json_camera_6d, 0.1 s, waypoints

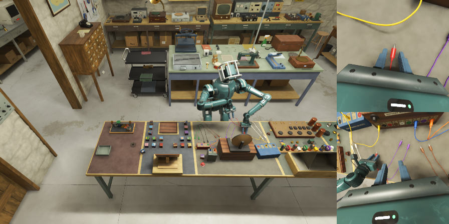R 698 61 1970, 29 88 38, -95 32 -2, 31. L 906 246 2117, -4 98 18, -100 -5 7, 31. Base. Camera 2500, -2 -71 -71
{"right": {"position": [0.698, 0.061, 1.970], "rotation": [0.141, 0.356, -0.924, -0.948, 0.318, -0.022], "gripper": 0.031}, "left": {"position": [0.906, 0.246, 2.117], "rotation": [-0.077, 0.180, -0.981, -0.996, -0.053, 0.068], "gripper": 0.031}, "base": [0.000, 0.000, 0.000]}

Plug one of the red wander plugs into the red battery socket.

{"right": {"position": [0.699, 0.061, 1.971], "rotation": [0.141, 0.356, -0.924, -0.948, 0.318, -0.022], "gripper": 0.031}, "left": {"position": [0.906, 0.252, 2.121], "rotation": [-0.085, 0.178, -0.980, -0.995, -0.061, 0.075], "gripper": 0.031}, "base": [0.000, 0.000, 0.001]}
